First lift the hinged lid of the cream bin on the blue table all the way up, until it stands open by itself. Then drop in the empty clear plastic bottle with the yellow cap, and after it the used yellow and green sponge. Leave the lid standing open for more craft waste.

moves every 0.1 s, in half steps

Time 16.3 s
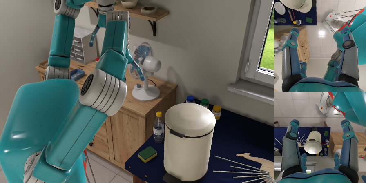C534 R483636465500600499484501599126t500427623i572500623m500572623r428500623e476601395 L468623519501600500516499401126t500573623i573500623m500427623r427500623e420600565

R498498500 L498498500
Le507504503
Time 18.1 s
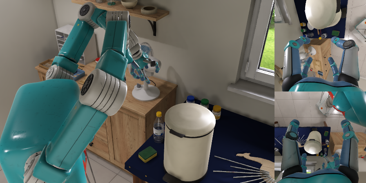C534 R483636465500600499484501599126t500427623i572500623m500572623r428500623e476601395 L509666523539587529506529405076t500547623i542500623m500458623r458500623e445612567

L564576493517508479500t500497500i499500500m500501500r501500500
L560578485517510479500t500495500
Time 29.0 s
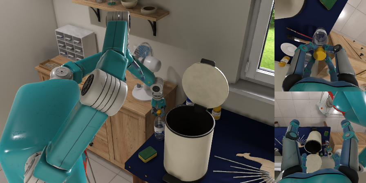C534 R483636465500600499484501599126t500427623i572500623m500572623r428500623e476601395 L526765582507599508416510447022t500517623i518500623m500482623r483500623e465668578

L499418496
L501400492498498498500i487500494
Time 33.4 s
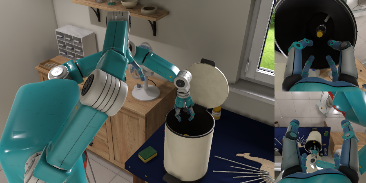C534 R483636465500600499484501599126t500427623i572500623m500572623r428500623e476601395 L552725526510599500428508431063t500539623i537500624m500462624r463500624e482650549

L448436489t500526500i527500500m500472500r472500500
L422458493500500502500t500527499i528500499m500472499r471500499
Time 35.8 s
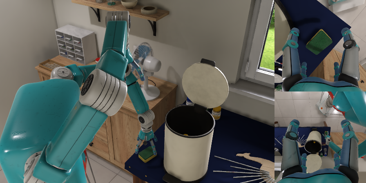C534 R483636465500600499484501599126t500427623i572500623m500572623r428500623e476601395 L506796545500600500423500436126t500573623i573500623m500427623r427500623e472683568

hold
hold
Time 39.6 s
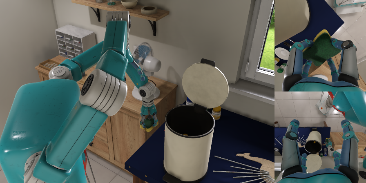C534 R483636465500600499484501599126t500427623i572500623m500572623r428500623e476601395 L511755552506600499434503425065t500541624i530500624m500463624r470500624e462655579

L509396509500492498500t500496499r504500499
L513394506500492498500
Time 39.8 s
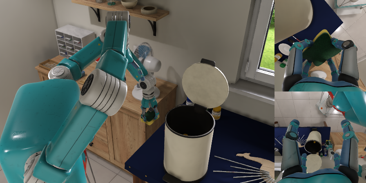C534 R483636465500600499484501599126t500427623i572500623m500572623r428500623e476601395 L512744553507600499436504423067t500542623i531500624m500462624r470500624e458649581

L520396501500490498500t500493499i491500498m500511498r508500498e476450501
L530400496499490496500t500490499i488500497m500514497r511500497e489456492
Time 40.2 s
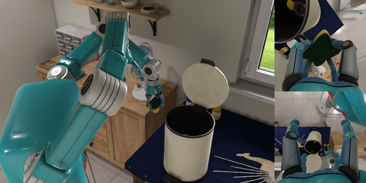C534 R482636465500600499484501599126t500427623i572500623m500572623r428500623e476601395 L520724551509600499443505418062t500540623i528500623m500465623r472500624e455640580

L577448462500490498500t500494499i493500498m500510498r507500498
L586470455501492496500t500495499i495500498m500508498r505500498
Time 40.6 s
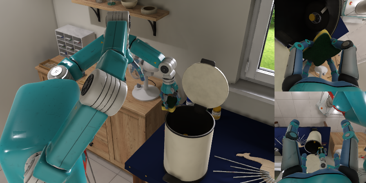C534 R483636465500600499484501599126t500427623i572500623m500572623r428500623e476601395 L540718542511599500449506414064t500541624i530500624m500464624r471500624e468641568

L588504453499490496500t500496499i495500499m500506499r504500499
L582508456499492496500t500496499i495500499m500506499
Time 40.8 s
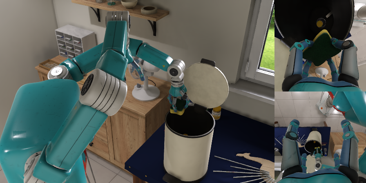C534 R483636465500600499484501599126t500427623i572500623m500572623r428500623e476601395 L550719536512599500452506413066t500542623i531500624m500463624r470500624e475645560

L567508464499494496500r504500499
L547506475499494496500t500494499i493500498m500509498r507500498
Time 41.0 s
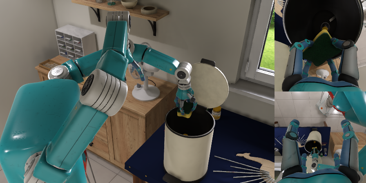C534 R483636465500600499484501599126t500427623i572500623m500572623r428500623e476601395 L557720533513599500454506412067t500542623i531500624m500462624r470500624e481650553

L523502489t500492499i491500497m500512498r509500497
Lt500491499i490500497m500513498r510500497
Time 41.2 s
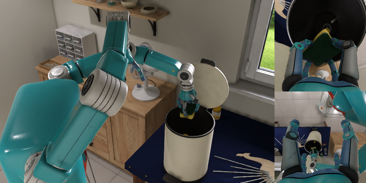C534 R483636465500600499484501599126t500427623i572500623m500572623r428500623e476601395 L559721532513599500455506411065t500541623i530500624m500463624r471500624e482652550

hold
Lt500493499i492500498m500511498r508500498
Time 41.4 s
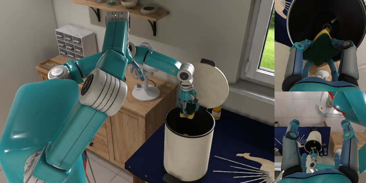C534 R483636465500600499484501599126t500427623i572500623m500572623r428500623e476601395 L558721532514599500455506411063t500540623i530500624m500464624r472500624e482652550

L498500500t500495499i493500498m500509498r506500498
L498516500t500501501i502500501m500500501r497500501
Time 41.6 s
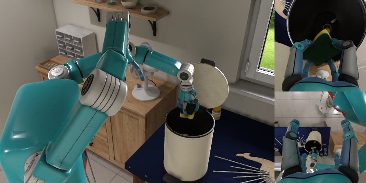C534 R483636465500600499484501599126t500427623i572500623m500572623r428500623e476601395 L559721532514599500455506411064t500541623i530500624m500464624r471500624e482652550

L498536500t500514501i520500502m500484501r478500502e505514493
L498546500t500520500i532500499m500475499r467500499e505520493
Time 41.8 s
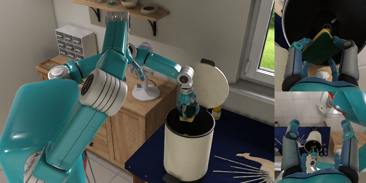C534 R483636465500600499484501599126t500427623i572500623m500572623r428500623e476601395 L559726532514599500455506411084t500550624i541500626m500453625r459500626e483654549

L498546498t500519499i529500498m500477498r471500498
L498540500i518500497
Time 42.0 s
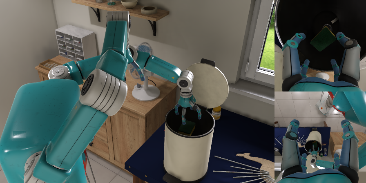C534 R483636465500600499484501599126t500427623i572500623m500572623r428500623e476601395 L558732532514599500455506411111t500563624i560500624m500439624r440500624e484657549

L496530501t500504499m500494498
L498518500i502500499m500499499
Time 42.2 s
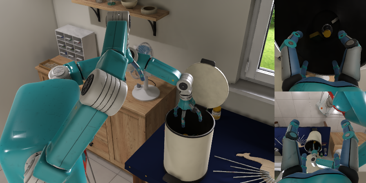C534 R483636465500600499484501599126t500427623i572500623m500572623r428500623e476601395 L558735532514599500455506411116t500565623i564500623m500436623r436500623e484659548

L498510498
L498506500
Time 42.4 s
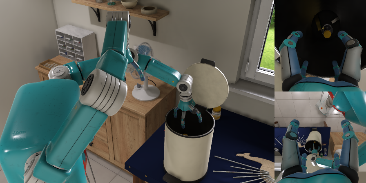C534 R483636465500600499484501599126t500427623i572500623m500572623r428500623e476601395 L558736532514599500455507411115t500564623i564500623m500436623r436500623e484660548

L498500500
L496474499
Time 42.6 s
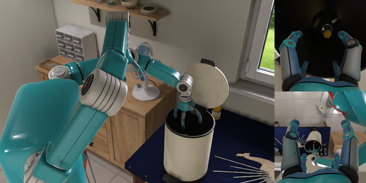C534 R483636465500600499484501599126t500427623i572500623m500572623r428500623e476601395 L558736532514599500455506411115t500564623i564500623m500436623r436500623e484660548

L493444497500500502500
L485422494
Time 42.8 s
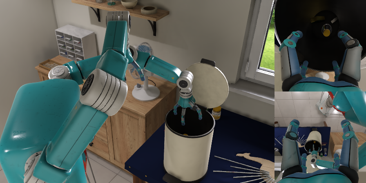C534 R483636465500600499484501599126t500427623i572500623m500572623r428500623e476601395 L558729532513599500455506411115t500564623i564500623m500436623r436500623e484657549

L470414488500500502500
L452416489501500504500
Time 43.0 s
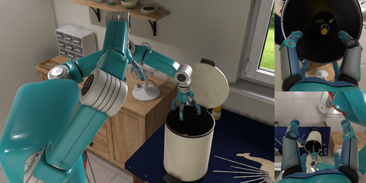C534 R483636465500600499484501599126t500427623i572500623m500572623r428500623e476601395 L554720530512599501455506411115t500564623i564500623m500436623r436500623e481650551

L438426489
L426438489501500504500
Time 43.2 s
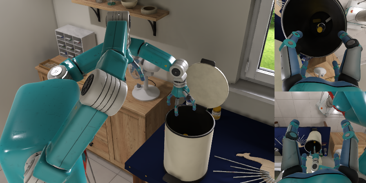C534 R483636465500600499484501599126t500427623i572500623m500572623r428500623e476601395 L547712529511599501454506411115t500564623i564500623m500436623r436500623e477642555

L417446488e455438535
L415450488499500504500e452442531
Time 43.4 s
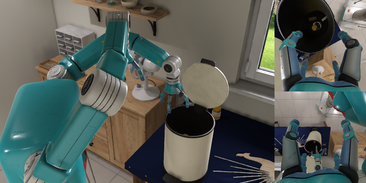C534 R483636465500600499484501599126t500427623i572500623m500572623r428500623e476601395 L538707528510599501454506411115t500564623i564500623m500436623r436500623e472635559

L417450488499500504500
L419454488501500504500
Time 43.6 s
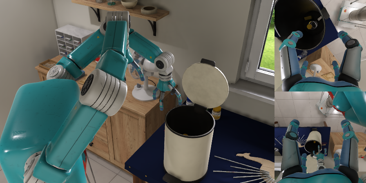C534 R483636465500600499484501599126t500427623i572500623m500572623r428500623e476601395 L529702526509600501454505411115t500564623i564500623m500436623r436500623e466630563

L424456489501500504500
L440466493
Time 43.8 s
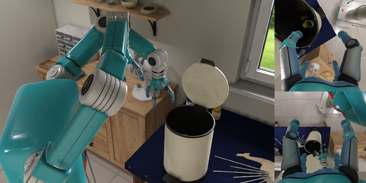C534 R483636465500600499484501599126t500427623i572500623m500572623r428500623e476601395 L521697525508600501454504411115t500564623i564500623m500436623r436500623e461626565

L457476494
L477486495
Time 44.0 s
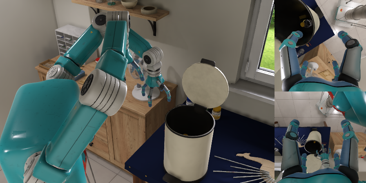C534 R482636465500600499484501599126t500427623i572500623m500572623r428500623e476601395 L517696524508600501454504411115t500564623i564500623m500436623r436500623e458624567

hold
hold
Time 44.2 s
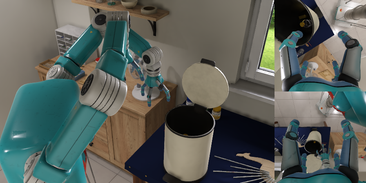C534 R483636465500600499484501599126t500427623i572500623m500572623r428500623e476601395 L517695524508600501454504411115t500564623i564500623m500436623r436500623e458624567

hold
hold
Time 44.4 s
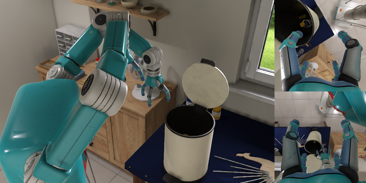C534 R483636465500600499484501599126t500427623i572500623m500572623r428500623e476601395 L517696524508600501454504411115t500564623i564500623m500436623r436500623e458624567

hold
hold
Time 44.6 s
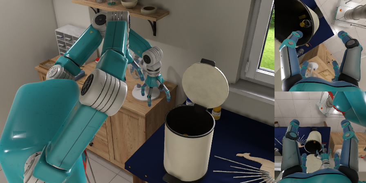C534 R482636465500600499484501599126t500427623i572500623m500572623r428500623e476601395 L517696524508600501454504411115t500564623i564500623m500436623r436500623e458624567

hold
hold
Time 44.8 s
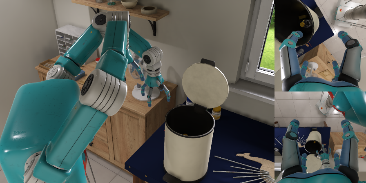C534 R483636465500600499484501599126t500427623i572500623m500572623r428500623e476601395 L517696524508600501454504411115t500564623i564500623m500436623r436500623e458624567

hold
hold
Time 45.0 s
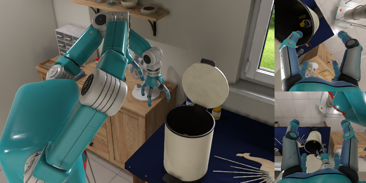C534 R483636465500600499484501599126t500427623i572500623m500572623r428500623e476601395 L517696524508600501454504411115t500564623i564500623m500436623r436500623e458624567

hold
L498496500
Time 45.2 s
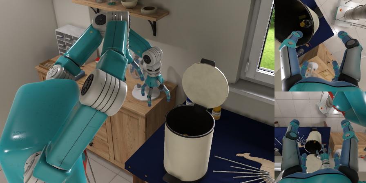C534 R483636465500600499484501599126t500427623i572500623m500572623r428500623e476601395 L517696524508600501454504411115t500564623i564500623m500436623r436500623e458624567

hold
hold
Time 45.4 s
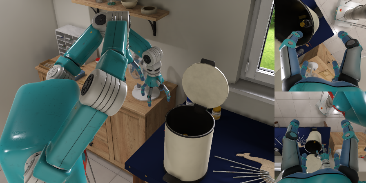C534 R483636465500600499484501599126t500427623i572500623m500572623r428500623e476601395 L517695524508600501454504411115t500564623i564500623m500436623r436500623e458624567

done
